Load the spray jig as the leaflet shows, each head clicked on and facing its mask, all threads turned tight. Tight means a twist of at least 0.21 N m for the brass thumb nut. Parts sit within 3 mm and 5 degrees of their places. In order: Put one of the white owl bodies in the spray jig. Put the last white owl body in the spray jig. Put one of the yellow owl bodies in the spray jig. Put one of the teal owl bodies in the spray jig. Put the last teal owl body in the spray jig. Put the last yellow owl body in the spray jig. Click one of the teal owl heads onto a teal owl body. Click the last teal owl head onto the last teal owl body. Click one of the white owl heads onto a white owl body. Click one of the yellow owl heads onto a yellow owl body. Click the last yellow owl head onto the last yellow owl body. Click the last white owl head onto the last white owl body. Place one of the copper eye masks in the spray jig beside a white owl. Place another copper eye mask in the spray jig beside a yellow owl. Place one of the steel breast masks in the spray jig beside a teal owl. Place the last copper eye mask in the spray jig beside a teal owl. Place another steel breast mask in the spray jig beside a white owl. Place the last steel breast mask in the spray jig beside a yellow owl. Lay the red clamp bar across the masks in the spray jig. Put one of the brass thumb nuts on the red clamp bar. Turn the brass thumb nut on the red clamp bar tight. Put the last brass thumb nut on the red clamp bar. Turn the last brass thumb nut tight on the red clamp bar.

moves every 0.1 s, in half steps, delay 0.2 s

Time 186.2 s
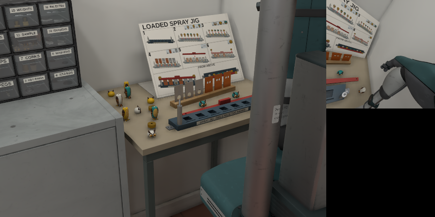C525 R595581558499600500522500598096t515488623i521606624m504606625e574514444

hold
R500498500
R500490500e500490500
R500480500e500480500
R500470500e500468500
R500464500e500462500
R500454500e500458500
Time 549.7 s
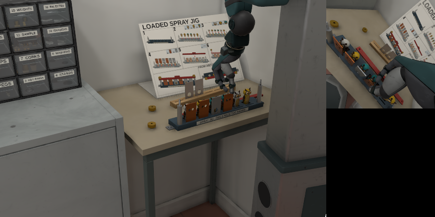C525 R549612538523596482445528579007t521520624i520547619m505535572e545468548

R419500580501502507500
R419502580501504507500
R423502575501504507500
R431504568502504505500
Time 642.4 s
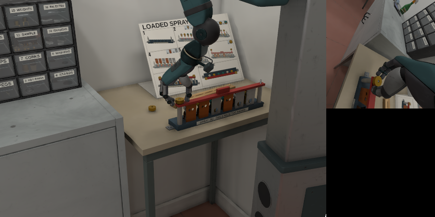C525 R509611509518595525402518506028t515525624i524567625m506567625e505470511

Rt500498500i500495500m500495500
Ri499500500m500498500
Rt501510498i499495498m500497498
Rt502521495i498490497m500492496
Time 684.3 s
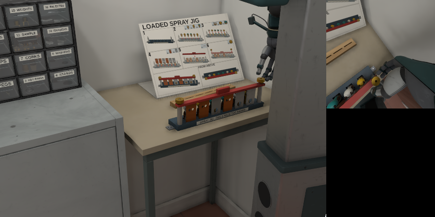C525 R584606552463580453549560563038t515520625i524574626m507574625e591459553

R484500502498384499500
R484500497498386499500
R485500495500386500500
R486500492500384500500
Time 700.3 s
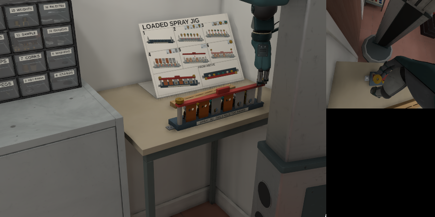C525 R583606551510580559487560421039t515520625i524575625m506574626e577459554

R497500507500592500500i500498500
R495500506500616500500
R497500507500618500500m500497500
R498500510500618500500
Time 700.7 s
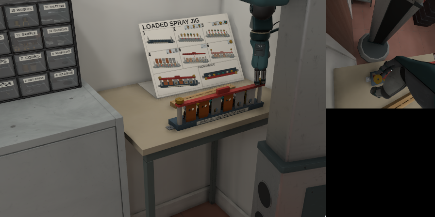C525 R583606551532580550457560432040t515520625i524574625m506576625e575459554

R498500510500618500500i499499500m500496500
R500502509500618500500m500495500
R503502508501618498500i499498500m500494499
R506502507500618500500
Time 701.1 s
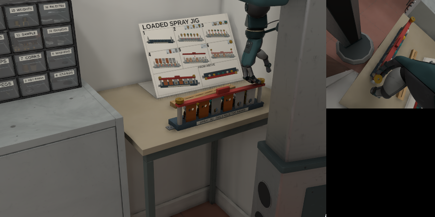C525 R583606550559580509421560486040t515520625i524574625m506576626e575458554

R508502508500618500500m500493499
R509500504500618500500
R508500501500618500500m500493499
R508502497500618500500m500493499
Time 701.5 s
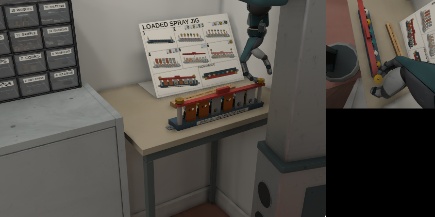C525 R583606550548579463437561548040t515520625i524574626m507575625e580459554

R509502495500618500500
R510500493500618500500i500497499m500493498
R506500492500618500500m500493498
R506500492500618500500i499496499
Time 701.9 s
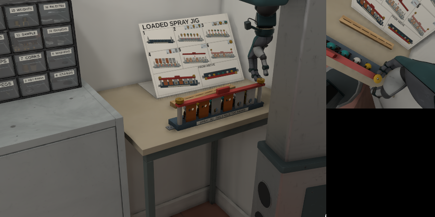C525 R583606550505580440493560579039t515520625i524574626m507575626e587459554

R504500491500618500500
R502500490500618500500i499497500m499492498
R500500489500618500500
R499500488499618502500
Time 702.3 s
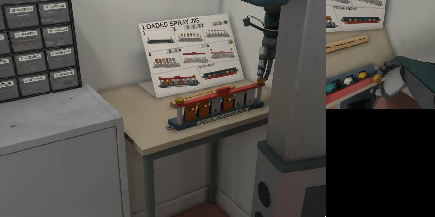C525 R582606551459580456554560559039t515520625i524573625m507574626e591459553

R497500488499618502500
R496500489499618502500
R493500490499618502500
R492500492499618502500
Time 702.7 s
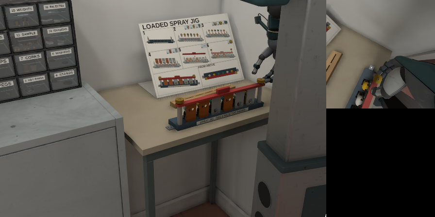C525 R582606551440580501580560500039t515520625i524574625m506574626e591459553

R492500494499618502500
R492498499499618502500m500492498
R492498499499612502500
R494500489500584500500
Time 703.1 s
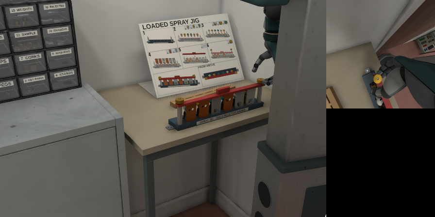C525 R583606551460579546554561441039t515520625i524574625m506574626e585460554

R497500481500554500500m500491497
R500498485498526499500
Ri500501500m500499499
R501500498500502500500m500506502
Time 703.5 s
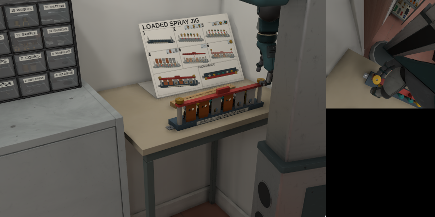C525 R583606549487579560517561423034t515520625i523571625m507567624e581460554

Ri501502500m500507502
hold
R501500498500496500500t500501499i500499500m500501500
R504498500500472500500m500499500
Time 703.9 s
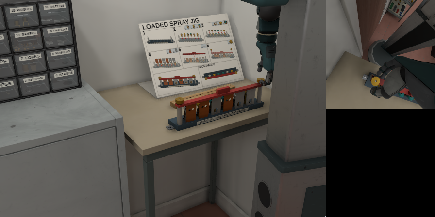C525 R583606549488579560515561422037t515520625i524573625m507572625e581460554

R507498503500444500500t500501500
R511498505500424500500
R512498508500416500500
R509498509500412500500
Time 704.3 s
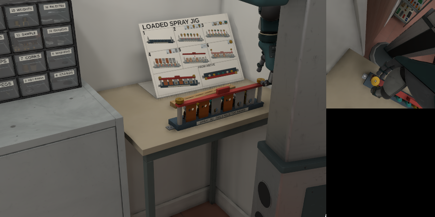C525 R583606549473579555536561429035t515521624i524572625m507572625e586460554

R509500510500410500500
R506500511500408500500
R505500513500406500500
R502500514500404500500
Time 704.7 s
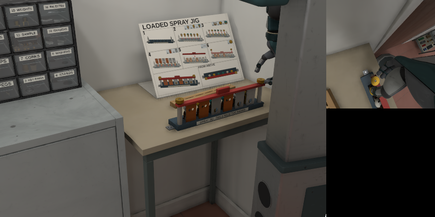C525 R584606550447580528571560464035t515522625i524571625m507572625e592459553

R500500515500402500500
R498498514500400500500
R494498513500398500500
R492500512500398500500
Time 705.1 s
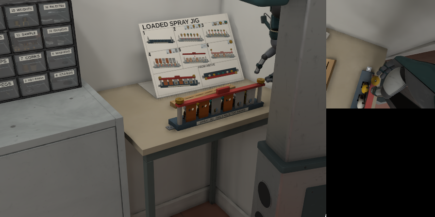C525 R585606551441580487578560518035t515522625i524571625m507572625e594458553

R491500511500398500500
R490498509500400500500
R488498508502400501500
R486502502511404496500
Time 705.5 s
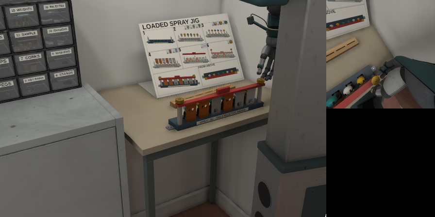C525 R584606552461580454552560561035t515522625i524571625m507572625e592458553

R486506498523408493500
R489512491542416488500
R489516484558426482500
R491516481559440480500
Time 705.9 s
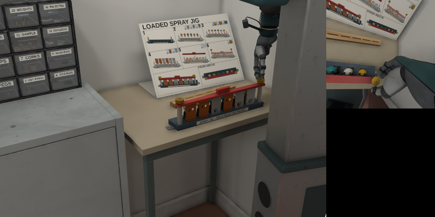C525 R583606552500585447501553585035t515522625i524571625m507572625e586458554

R492516483548452482500
R495510491529474489500
hold
R501500498503498499500
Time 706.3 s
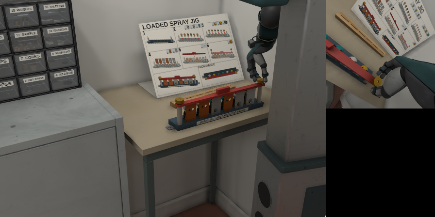C525 R582610551529595491462520590035t515522625i524571625m507572625e581469556

hold
hold
Rt500505500i500496500m500496500
hold
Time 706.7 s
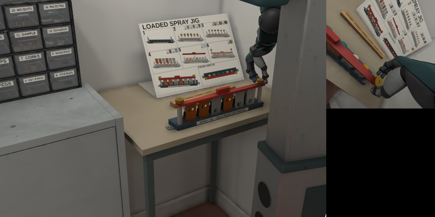C525 R582610551530595494461518590035t515522625i524571625m507572625e581470556

Rt500505500i500496500m500496500
Rt500505500i500496500m500496500
Rt500502500i500496500m500496500
Rt500500499i500496500m500496500
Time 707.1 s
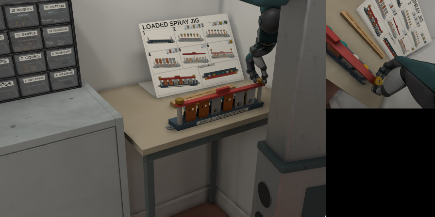C525 R582610551530595494461518590025t515526625i524567625m506567625e581470556

Ri500501500m500498500
Rt501512497i500496499m500497499
Rt502523494i499492498m499493497
R500500500t503529490i498487496m499489495
Rm499488495
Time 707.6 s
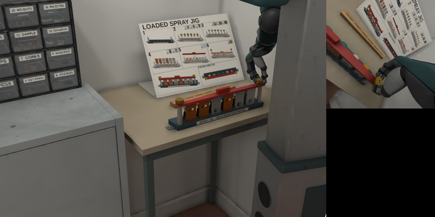C525 R582610551530595494461518590021t516528624i524564625m506564625e581470556

Ri498487496
Rt501526491m500488495
hold
hold
hold
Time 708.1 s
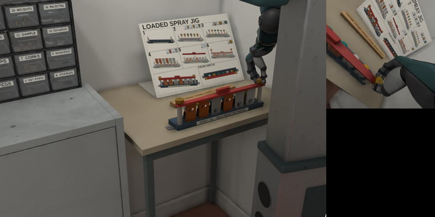C525 R582610550530595494461518590019t516529624i524564625m506564625e581470556

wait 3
R501500498
R503500497499504502500
R503500497497518507500
R504500500495532515500
R506500501496542520500
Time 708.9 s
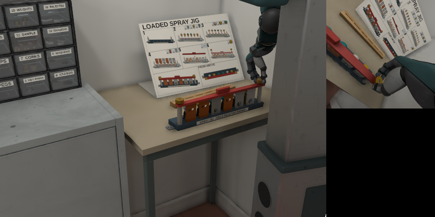C525 R582610550528596492465518592019t516530624i524564625m506564625e582470556

R506500501495544522500
R506500501495546522500
R507500499497546521500
R508500497500546520500
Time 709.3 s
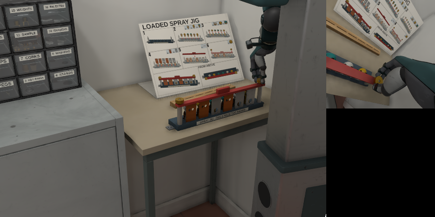C525 R582610551509598483492517598019t514530624i524564625m506565625e585468556

R506500496502546521500
R506500496504546521500
R507502494504546521500
R507502494505546522500
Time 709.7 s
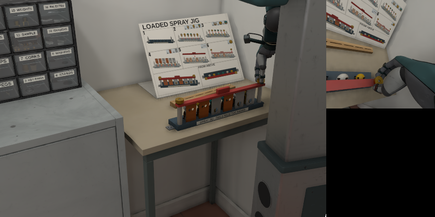C525 R582610551492598484518517597019t512530624i524563625m507565624e587469556

R508502492504540519500t507525491m499486495
R505502494503526512500
hold
Rt509525491m498485495
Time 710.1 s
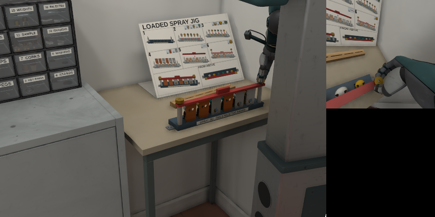C525 R582610551474597494544517588018t511530624i524562625m507566624e590472556

hold
hold
R501500498500500500500t510526491
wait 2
R503500499
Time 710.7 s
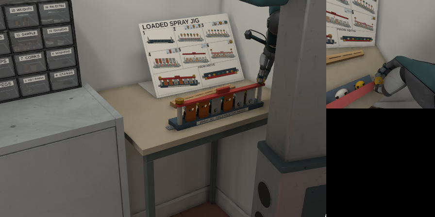C525 R582610551474597495544516588018t511530624i524562625m506566624e590472556

R500500500500500500500t511526490
hold
hold
hold
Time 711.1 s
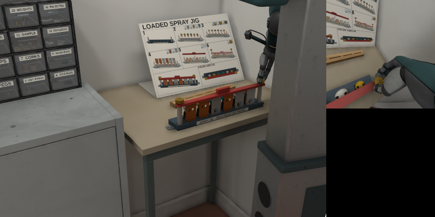C525 R582610551475597495543516589018t513530624i524561625m506566624e590472556

Rt506519494i499493497m500490497
Rt502505499i500498499m500497499
Rt500499500i500501500m500501500
Rt500497500i500503500m499503500
Rt500494500i500506500m500505500
Rt501492499i500509500m500508500
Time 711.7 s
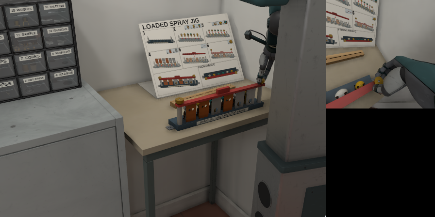C525 R582610551474597495543516589022t513528624i524563625m506568624e590472556

Rt501494500m500506501
Rt501497500m500501501
Rt501500500
hold
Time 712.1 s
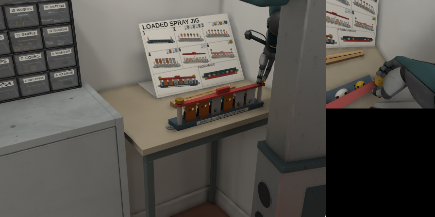C525 R582610551474597495544516589037t514521624i524572625m506574625e590472556

Rm500499500
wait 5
R499500502491468485500
R497500503488434468500
R494500504490412458500
R491502500495406456500
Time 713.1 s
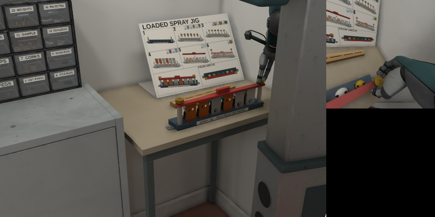C525 R583610551482598489531517593036t515522624i524572625m506572625e588470556

R489502500502408457500
R488502497506420461500
R493500497506452476500
R496500498501482492500
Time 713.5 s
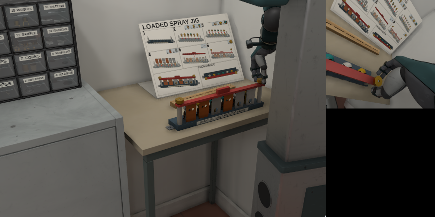C525 R583610551522597489473517595036t515522624i524572625m506572625e582470556

hold
R500500500500500500500
hold
hold
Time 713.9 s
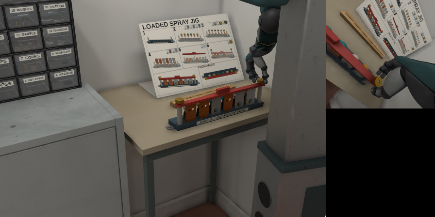C525 R582610551530595494461518590036t515522624i524572625m506572625e581470556

Rt500504501i500496501m500495500
hold
Rt500504500i500495500m500495500
Rt500506500i500493500m500495500
Rt500506500i500493500m500495500
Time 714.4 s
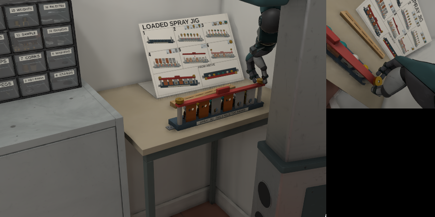C525 R582610551530595494461518590028t515525625i524568626m506568625e581470556

Rt500505500i500494500m500495500
Rt500505499i499497499m500497499
Rt501515495i498492497m500493497
Rt502525491i498488496m499489495
Rt503528489i498486495m499487494
Rt503528490i498485495m499486494
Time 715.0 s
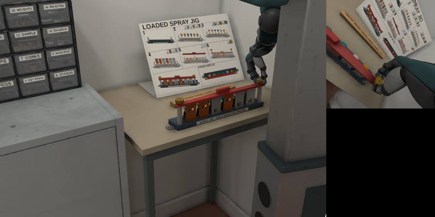C525 R582611551530595494461518590019t515529624i524563626m506564625e581470556

hold
Rt502527490i497486495
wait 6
R501498498
R502498496499502502500
R503498497497516507500
R505498498495532515500
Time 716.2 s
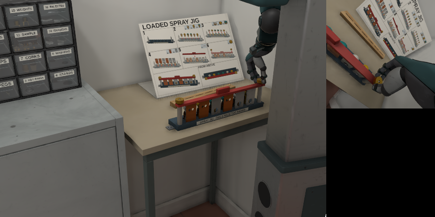C525 R582611551530595494462518591018t515529624i524562625m505564625e581470556

R507498499496542520500
R507498499495546522500
R507498499495548522500
R508498497497548521500
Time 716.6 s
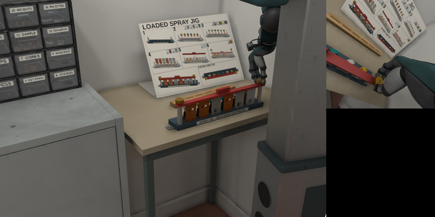C525 R582611551517598486481517597018t512530624i524562625m505564625e583469556

R509500495499548522500t509527490
R511500496502548521500
R510500493502548521500
R510500493504548521500t513527490
